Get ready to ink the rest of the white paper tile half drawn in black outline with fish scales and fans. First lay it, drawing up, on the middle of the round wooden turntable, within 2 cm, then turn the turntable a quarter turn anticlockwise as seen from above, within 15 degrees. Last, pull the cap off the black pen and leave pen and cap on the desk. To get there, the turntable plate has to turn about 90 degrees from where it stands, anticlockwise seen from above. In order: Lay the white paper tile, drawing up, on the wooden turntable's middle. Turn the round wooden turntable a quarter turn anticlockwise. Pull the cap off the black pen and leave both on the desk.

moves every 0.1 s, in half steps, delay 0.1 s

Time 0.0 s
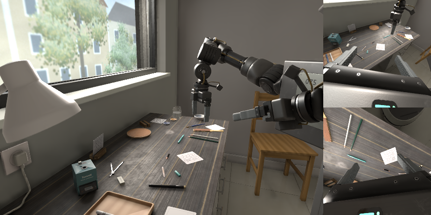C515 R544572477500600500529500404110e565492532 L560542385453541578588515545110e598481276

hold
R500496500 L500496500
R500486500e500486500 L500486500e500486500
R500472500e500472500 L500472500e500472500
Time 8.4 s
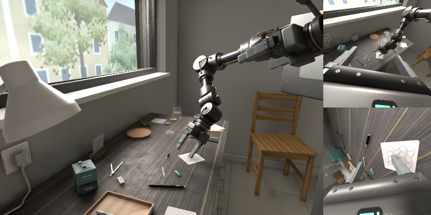C515 R523605451442576472568565534079e558517529 L560505385453541578588515545110e598444276

R573506470
R575506471
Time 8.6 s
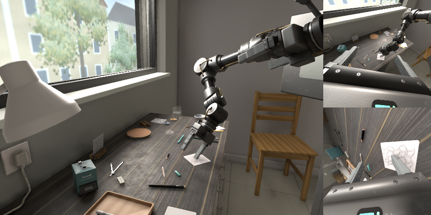C515 R530605449442576472569565533079e559521528 L560505385453541578588515545110e598444276

R573506470499502498500
R567506473499504498500
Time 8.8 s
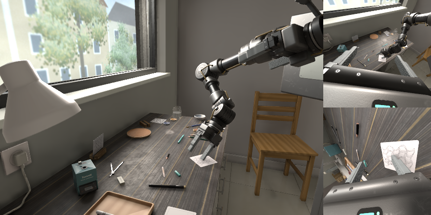C515 R536605446441576473569565533079e561527526 L560505385453541578588515545110e598444276

R560506477
R546506484500504500500
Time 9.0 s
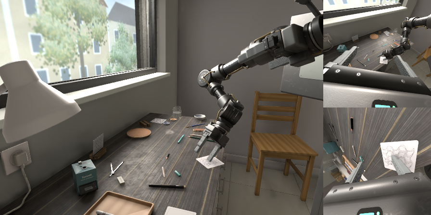C515 R541605444442577473569564533079e565536524 L560505385453541578588515545110e598444276

R529506491e550562483
R516506496
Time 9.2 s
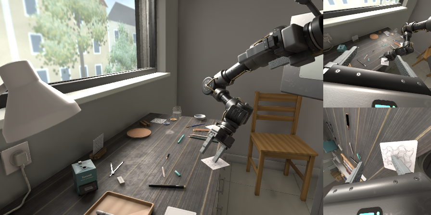C515 R547605442442577473570564532079e570545521 L560505385453541578588515545110e598444276

hold
hold
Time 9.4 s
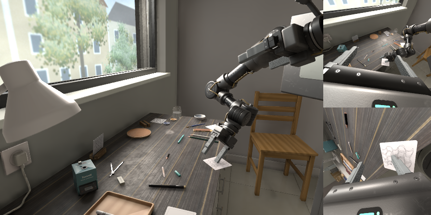C515 R549605442441577474570564531079e574548520 L560505385453541578588515545110e598444276

hold
R506496499498500501500
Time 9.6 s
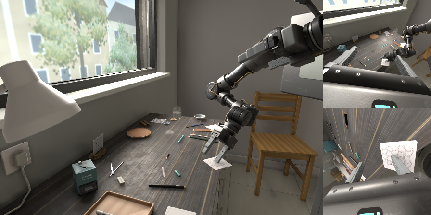C515 R549605442441576474570564531079e574549520 L560505385453541578588515545110e598444276

R512488501497500504500e534518504
R528484501494500510500e577540509
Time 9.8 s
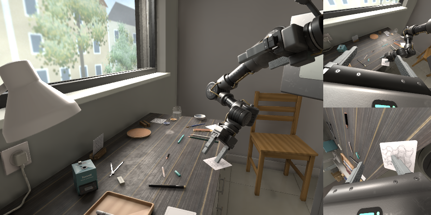C515 R549605442441576474570565531080e575549520 L560505385453541578588515545110e598444276

R546484505492500518500e614548514
R559486509490502524500e632544518
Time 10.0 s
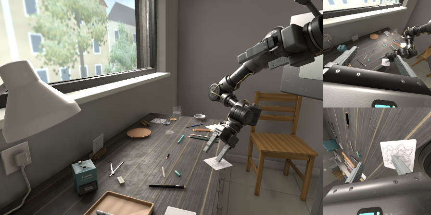C515 R551604442439575473568567530080e581552521 L560505385453541578588515545110e598444276

R563488512489502526500e631526521
R566490508489502526500e623512523
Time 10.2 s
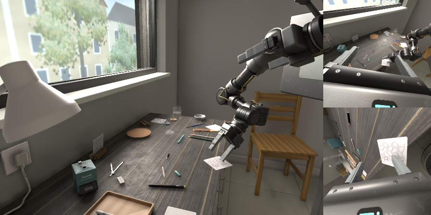C515 R557602442434569470563572528080e593557522 L560505385453541578588515545110e598444276

R563494507487500527500e613500521
R545508503487500530500e589496514
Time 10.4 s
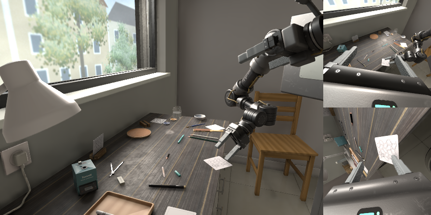C515 R563601443428562468557578525080e605558524 L560505385453541578588515545110e598444276

R522526499487500532500e561500504
R494530492490500524500e532506492
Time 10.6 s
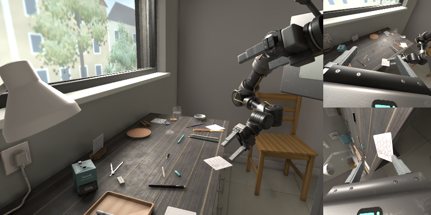C515 R568602444423554466549584521080e614558526 L560505385453541578588515545110e598444276

R475528486e515510490
R469520485e506510490
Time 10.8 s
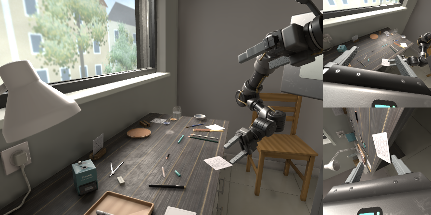C515 R568605443418545464541589518080e618558525 L560504385453541578588515545110e598444276

R478512489e503506494
R491506496e504502498
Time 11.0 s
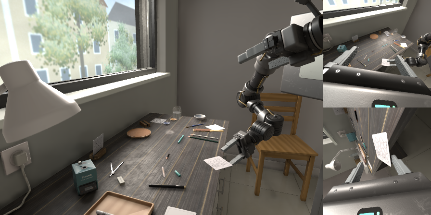C515 R565607442417543464540590517080e619560524 L560505385453541578588515545110e598444276

R497502499
hold
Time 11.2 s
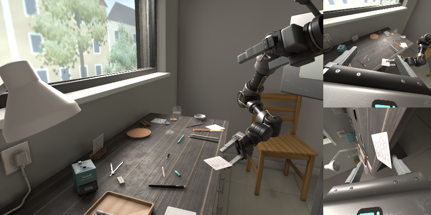C515 R564607441418544464540590518080e619560524 L560505385453541578588515545110e598444276

hold
hold
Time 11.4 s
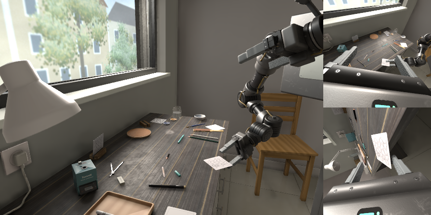C515 R564608441418544464540590518080e619560524 L560505385453541578588515545110e598444276

R503494501500500500460
R506488503500500500460
R508486502500500500460
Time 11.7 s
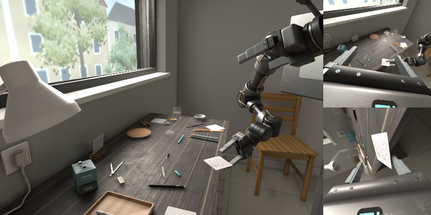C515 R564607441418544464540590518080e620560524 L560505385453541578588515545110e598444276

R506488503500500500460
R504492503500500500460
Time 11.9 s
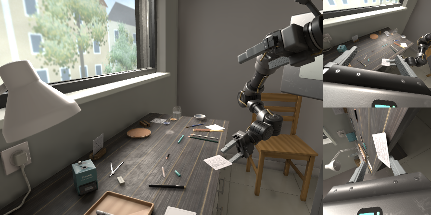C515 R565606442418544464540590518058e620559525 L560505385453541578588515545110e598444276

R503496501500500500460
R500500500500500500471
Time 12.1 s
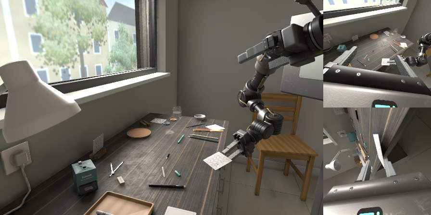C515 R565605442418544464540590518036e620559525 L560505385453541578588515545110e598444276

hold
R500500500
